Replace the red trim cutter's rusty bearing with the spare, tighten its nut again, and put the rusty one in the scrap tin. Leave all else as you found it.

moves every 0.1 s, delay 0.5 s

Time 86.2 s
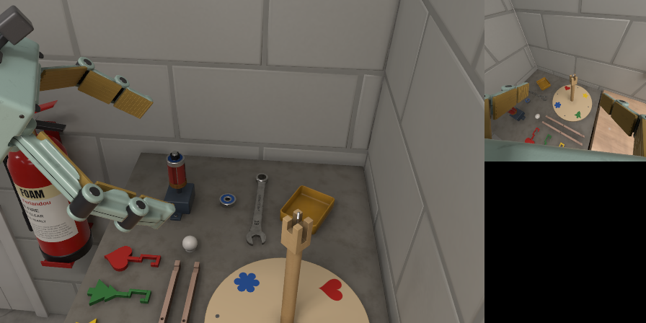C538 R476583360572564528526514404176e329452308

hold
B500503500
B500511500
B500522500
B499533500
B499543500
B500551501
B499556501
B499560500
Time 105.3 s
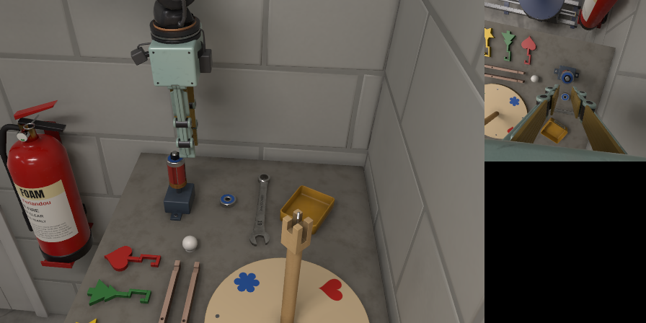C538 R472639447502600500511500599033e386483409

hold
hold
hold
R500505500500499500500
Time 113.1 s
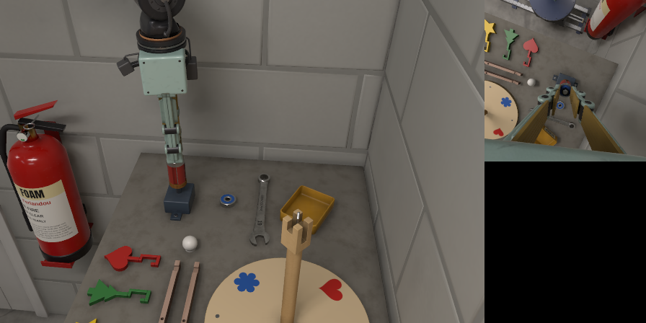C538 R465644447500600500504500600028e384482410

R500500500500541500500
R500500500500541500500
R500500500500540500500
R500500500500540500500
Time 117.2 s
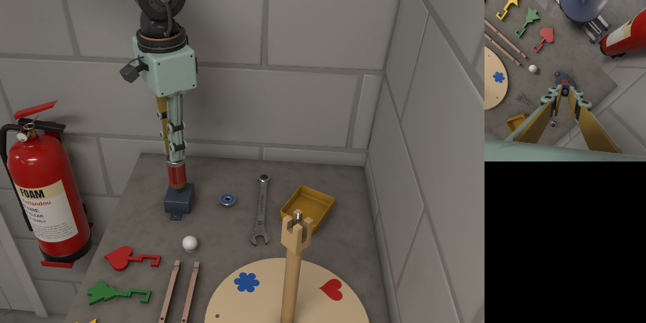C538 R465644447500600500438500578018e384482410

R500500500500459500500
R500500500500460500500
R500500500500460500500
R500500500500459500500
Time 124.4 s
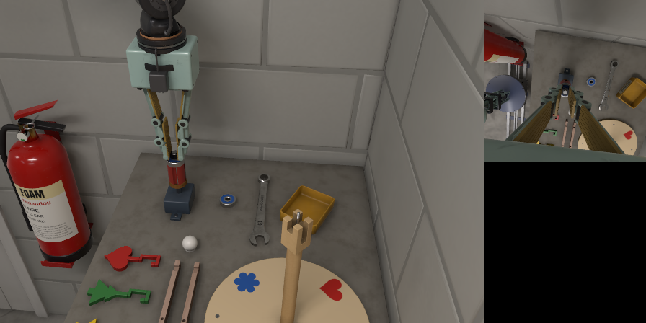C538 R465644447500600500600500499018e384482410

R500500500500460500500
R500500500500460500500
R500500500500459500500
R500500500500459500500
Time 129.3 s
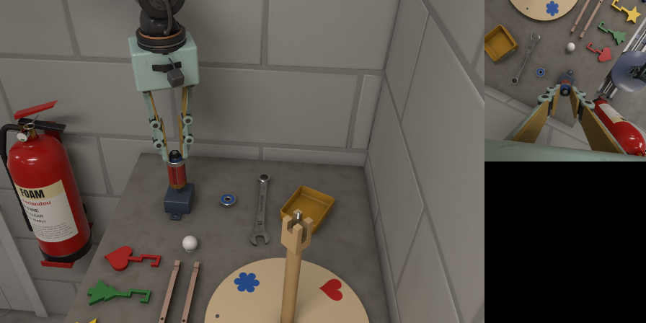C538 R465644447500600500401500488028e384482410

R500500500500541500500
R500500500500540500500
R500500500500540500500
R500500500500540500500
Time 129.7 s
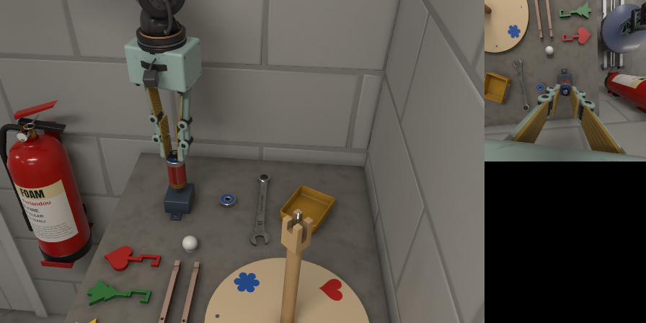C538 R465644447500600500412500547028e384482410

R500500500500541500500
R500500500500541500500
R500500500500540500500
R500500500500540500500
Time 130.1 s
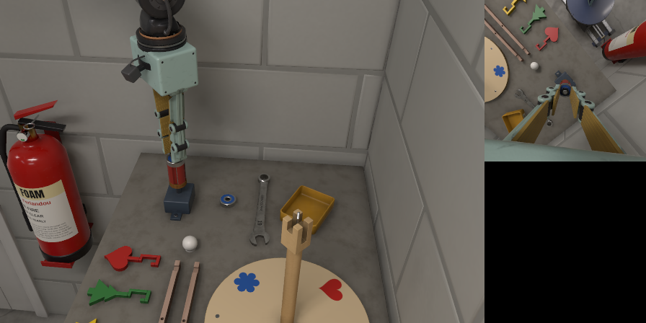C538 R465644447500600500449500586028e384482410

R500500500500540500500
R500500500500541500500
R500500500500541500500
R500500500500540500500
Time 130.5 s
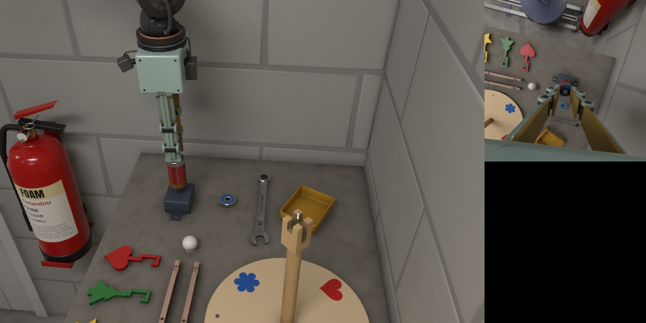C538 R465644447500600500516500599028e384482410

R500500500500540500500
R500500500500541500500
R500500500500541500500
R500500500500540500500
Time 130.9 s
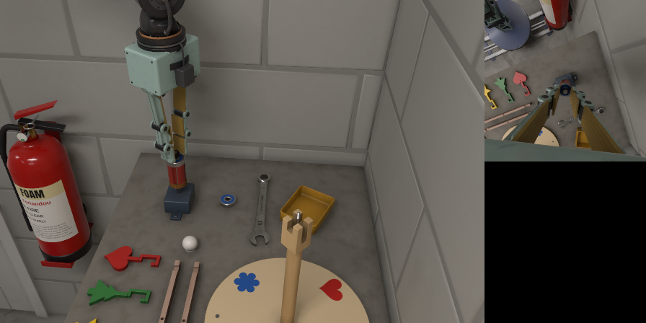C538 R465644447500600500565500576028e384482410

R500500500500540500500
R500500500500540500500
R500500500500528500500
R500500500500512500500
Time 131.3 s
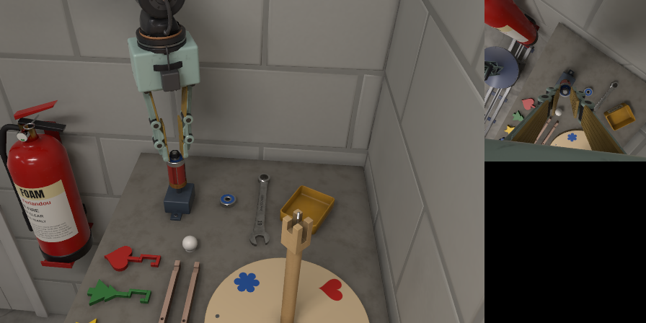C538 R465644447500600500597500524028e384482410

hold
hold
R500500500500499500481
hold
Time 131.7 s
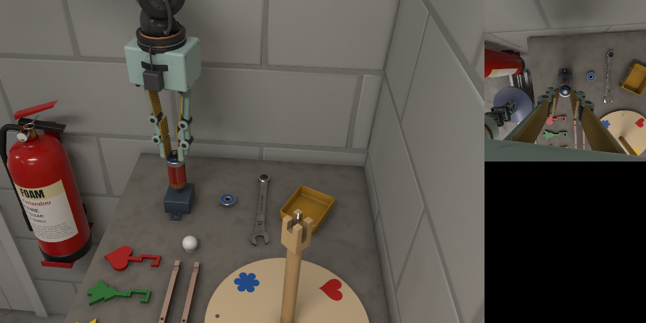C538 R465644447500600500593500464028e384482410

hold
hold
hold
hold
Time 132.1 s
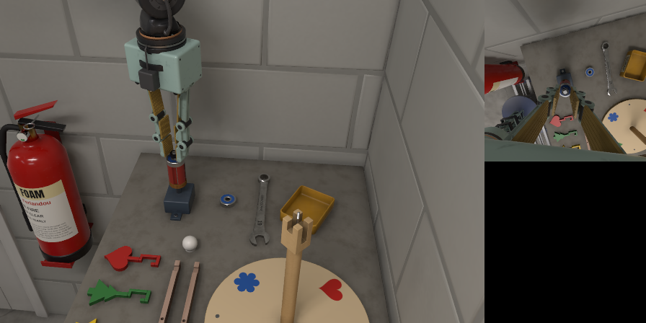C538 R465644447500600500589500454028e384482410

R500500500500495500500
R500500500500480500500
R500500500500466500500
R500500500500461500500
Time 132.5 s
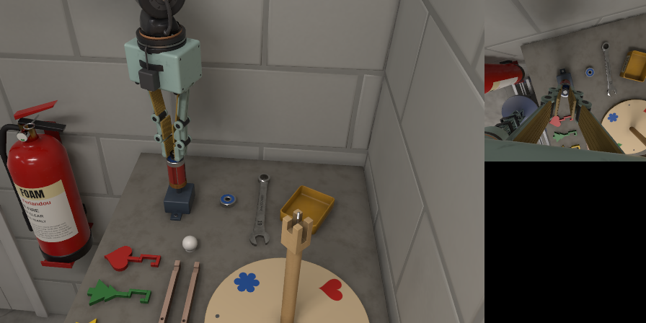C538 R465644447500600500589500455018e384482410

R500500500500461500500
R500500500500461500500
R500500500500461500500
R500500500500460500500
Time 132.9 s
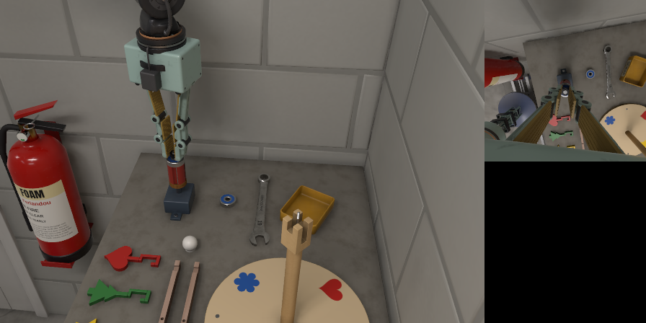C538 R465644447500600500597500474018e384482410

R500500500500460500500
R500500500500461500500
R500500500500461500500
R500500500500460500500
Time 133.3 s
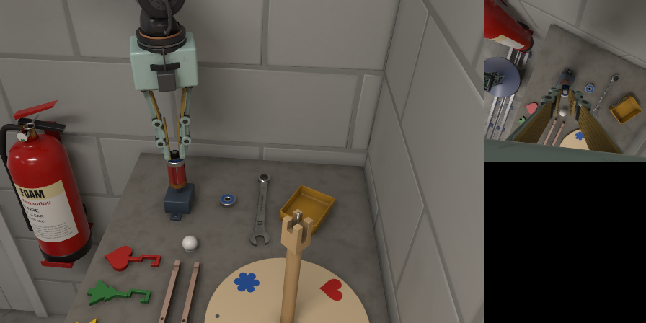C538 R465644447500600500594500533018e384482410

R500500500500460500500
R500500500500461500500
R500500500500461500500
R500500500500461500500
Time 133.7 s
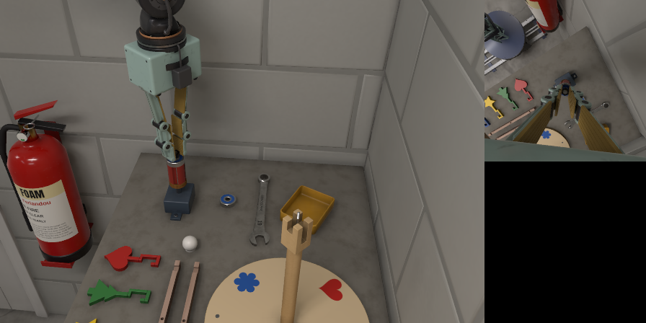C538 R465644447500600500559500581018e384482410

R500500500500460500500
R500500500500460500500
R500500500500461500500
R500500500500461500500
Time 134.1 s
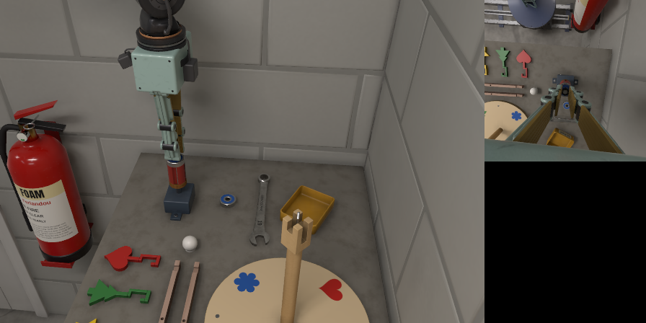C538 R465644447500600500503500600018e384482410

R500500500500461500500
R500500500500460500500
R500500500500460500500
R500500500500461500500
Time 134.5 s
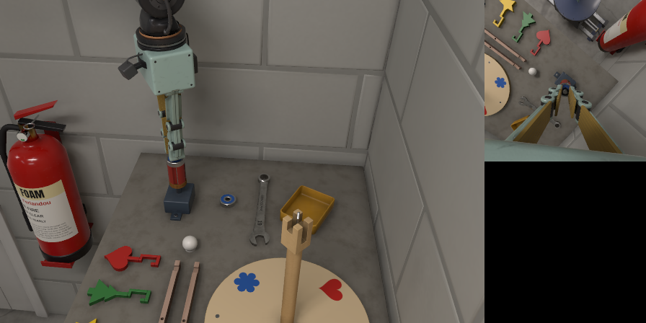C538 R465643447500600500445500583018e384482410

R500500500500461500500
R500500500500460500500
R500500500500460500500
R500500500500461500500
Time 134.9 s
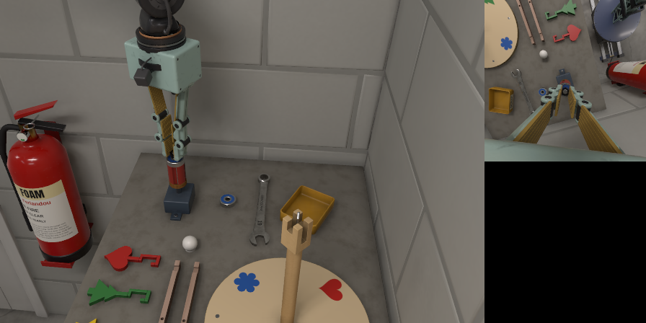C538 R465643447500600500407500537018e384482410

R500500500500461500500
R500500500500460500500
R500500500500469500500
R500500500500486500500
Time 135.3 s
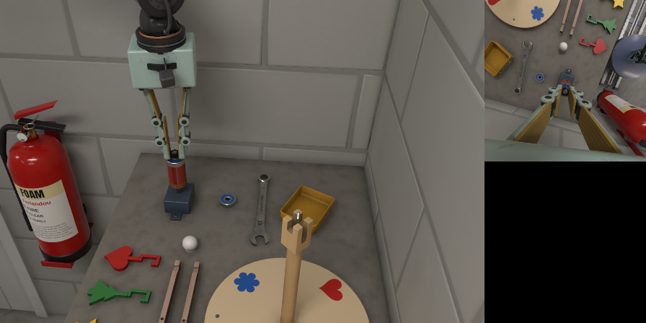C538 R465643447500600500401500486018e384482410

hold
hold
R500490500
R501481499
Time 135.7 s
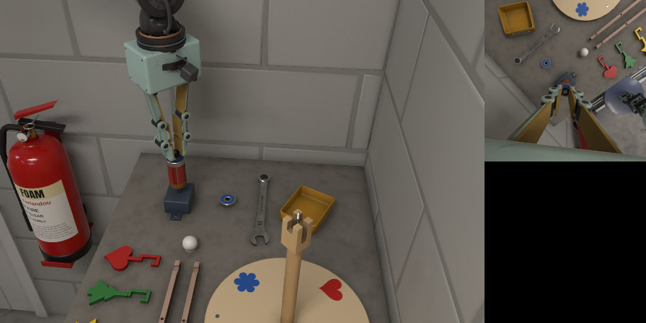C538 R465643447500600500431500427018e384482410

R504481496
R511490493
R520504487
R527516481
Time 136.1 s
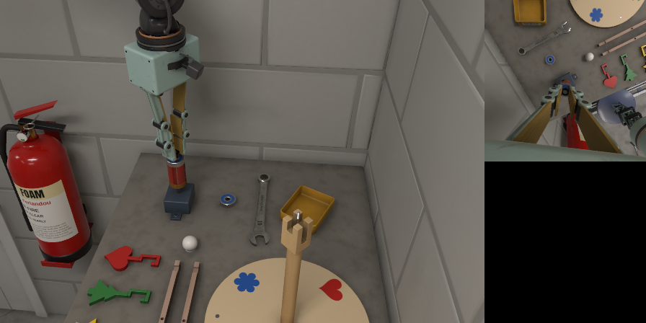C538 R465643447500600500436500423018e384482410

R534526477
R534530477
R529535480
R521540485
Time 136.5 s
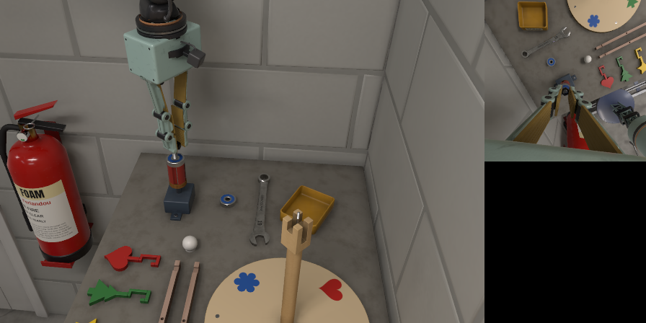C538 R468637445500600500436500423018e384481407

R513543491
R507543496
R502543499
R500541500
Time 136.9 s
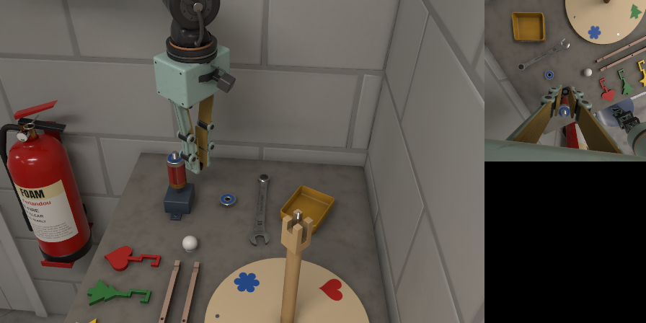C538 R482648436498600501436499423018e398492404

R499533500
R499522500
R499510500
R500503501500500499516
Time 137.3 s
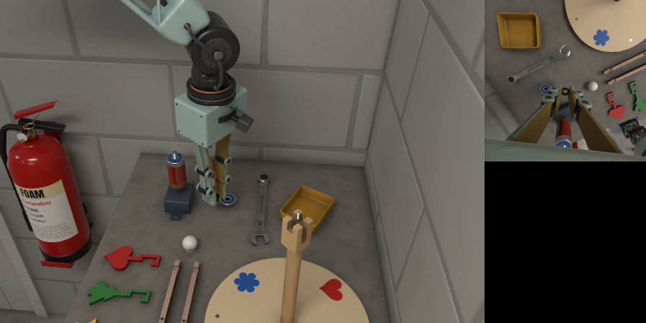C538 R487664432499600500436499423018e406500405

hold
R500500500
hold
hold
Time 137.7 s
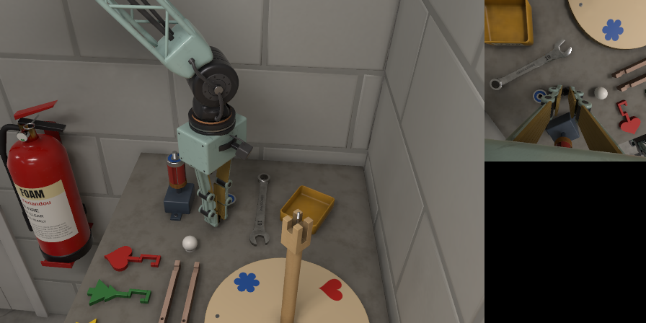C538 R487679432500600500436500423018e412507407

hold
R500489500
R500476500
R499463500
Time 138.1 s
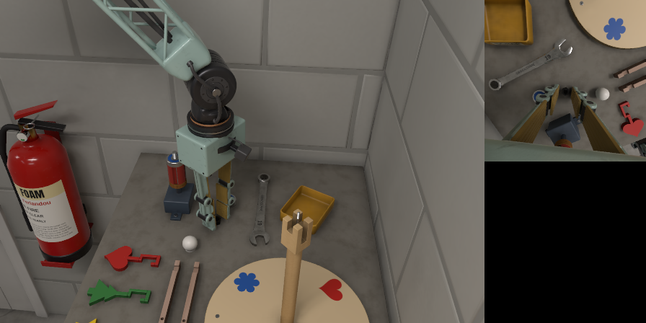C538 R487679432501600500436500423034e412507407

R499457501500500501522
R497453503500501501500
R493452506500502501500
R484456511500503501500
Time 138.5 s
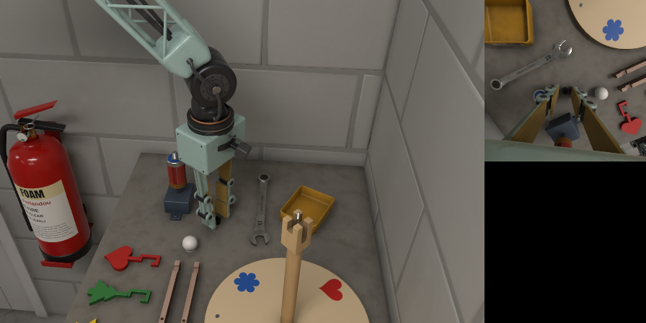C538 R487674432501600500436501423034e409504406

R477461515500505501500
R472465519499507501500
R470468520499507501500
R471473520500507501500
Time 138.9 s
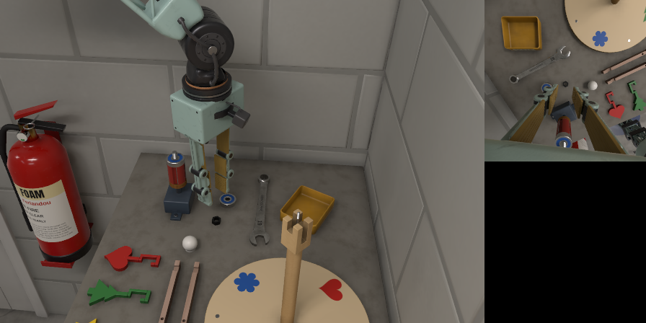C538 R486657433501600500435501424047e403496404

R475480517500506502500
R481495513500504502500
R488509510500503502500
R494525505
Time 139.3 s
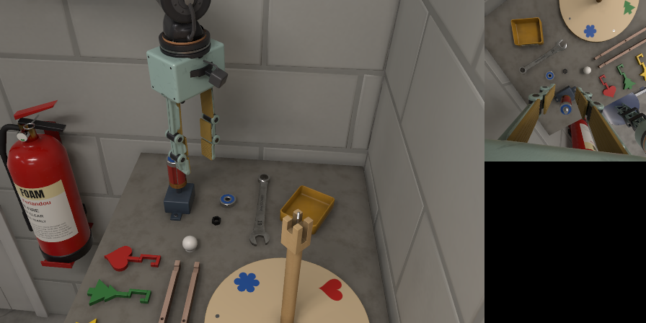C538 R476640440501600500429501430056e390485405

R498533501
R500529500501500500500
R500519500
R500509500
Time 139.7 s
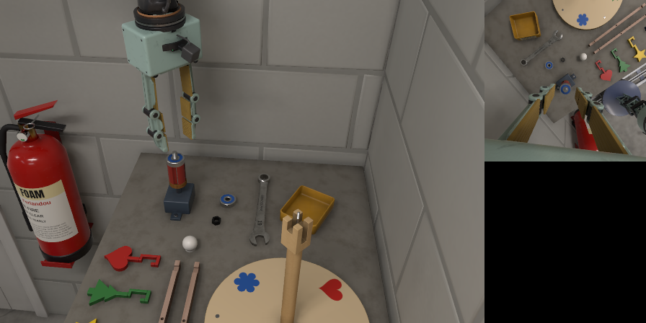C538 R466634447501600500424501435056e380478407

hold
hold
R500499500500500500460
R500500500500500500460
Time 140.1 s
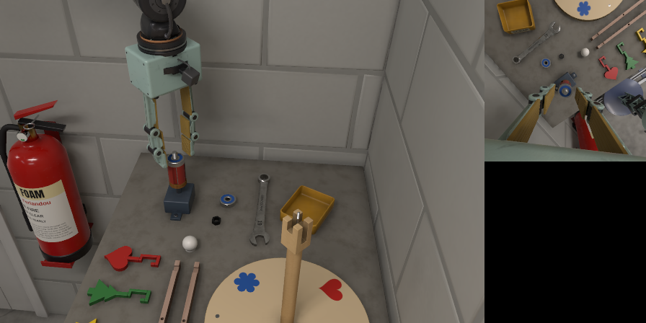C538 R465646448500600500423500436056e385483410

R500500500500500500460
hold
R500500500500500500460
R500500500500500500490
R500500500500500500490
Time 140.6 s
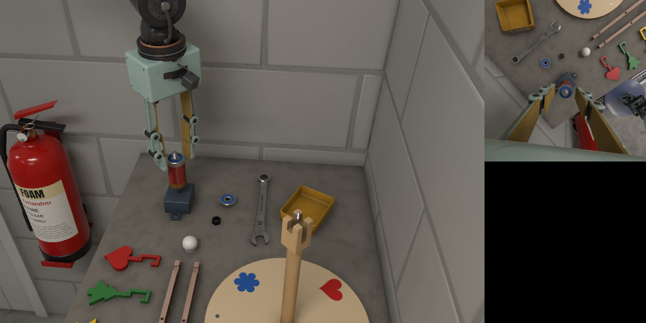C538 R465648448500600500423500436056e386484411

R500500500500500500490
hold
hold
hold
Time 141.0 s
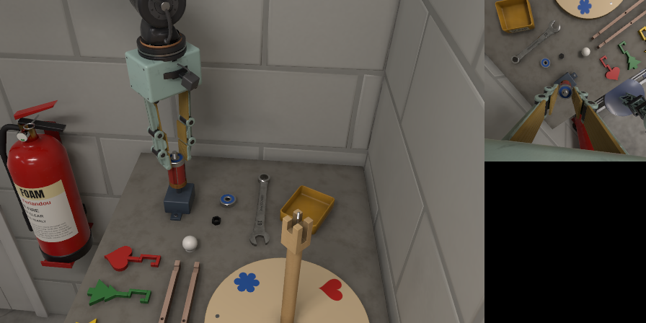C538 R465648447500600500423500436038e386484411

hold
R500495500
R500490500
R500485500
R500481500
R500481500
R500475500
R499472499
R495473496500499500500
R487489488500497500500
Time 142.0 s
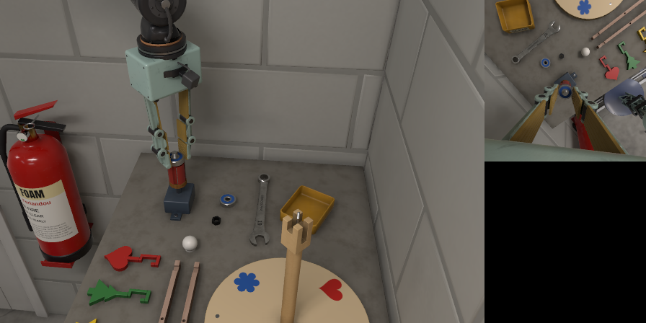C538 R465646447500600500423500436038e384482410

R478508480500496501500
R469516473500494501500
R464518469499492501500
R465522469499493501500
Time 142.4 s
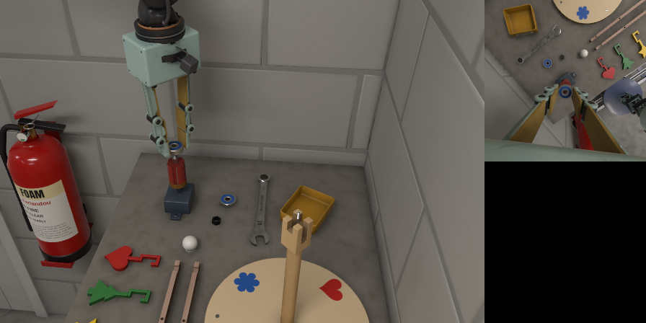C538 R465636447501600500423501436038e379478407

R471529474499494501500
R481537482499496502500
R488540490499497502500
R495542495
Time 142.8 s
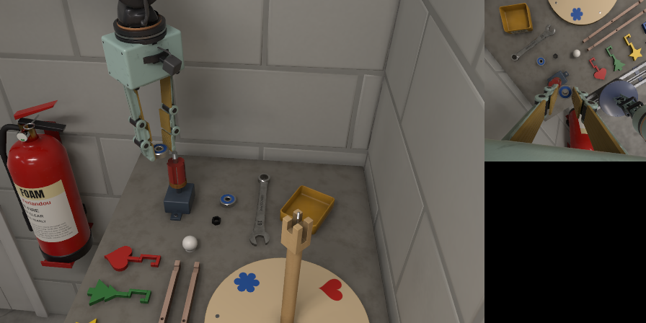C538 R454639438501600501428501430038e374473402

R498542498
R500542500
R500540500
R500532500
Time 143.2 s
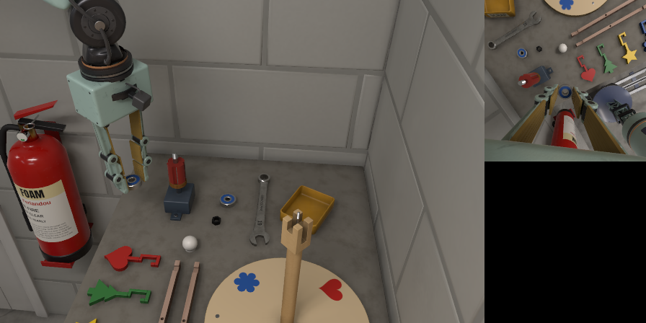C538 R444650428501600501434501425038e375473400

R500522500
R499511500500500499500
R500503500500500499518
hold
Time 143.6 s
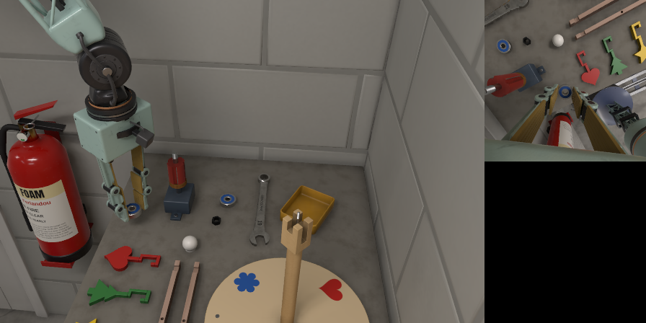C538 R442671427499600500435499424038e390486406

hold
hold
R500500500
hold
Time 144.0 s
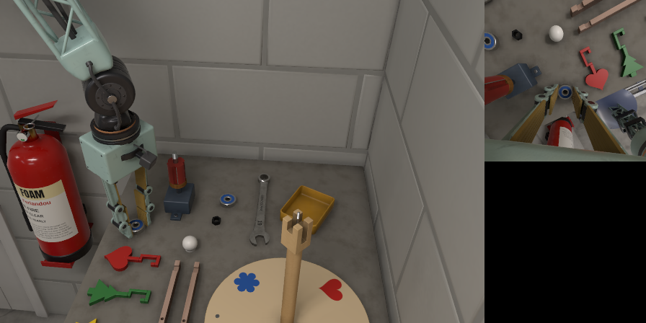C538 R442680427500600500435500424038e394489408

hold
hold
R500488500
R500475500
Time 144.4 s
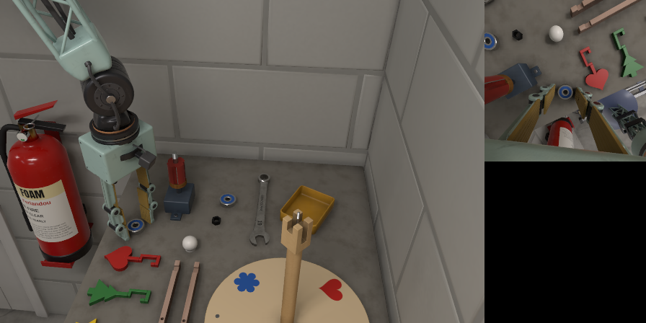C538 R443680427500600500435500424056e394489408

R499462500
R501456500
R501451501
R503451503
R509454509
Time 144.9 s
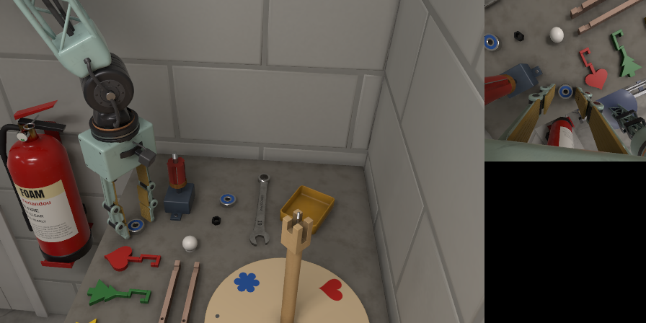C538 R443676427500600500435500424056e393488407

R516456514
R523462521
R528469526
R532476529
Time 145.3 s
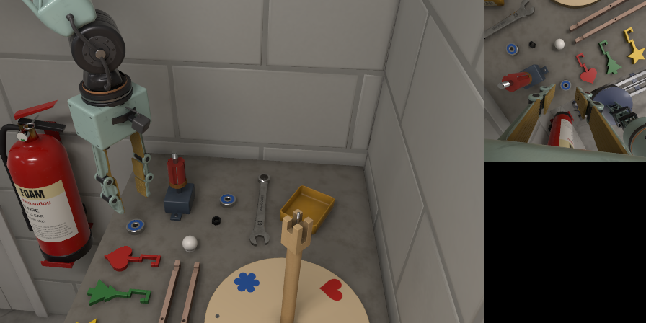C538 R443654428501600501435501424056e377474401

R532482528
R528493524
R521506519
R512523512
